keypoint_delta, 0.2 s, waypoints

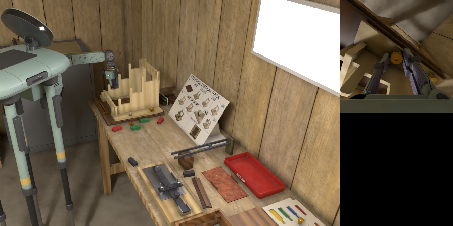R -346 993 2102, 10 99 -10, 47 4 88, 35. Base. Camera 1051, 2 48 88, 100 -4 0

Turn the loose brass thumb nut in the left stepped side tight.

R500499500499502513500499489 B500500500
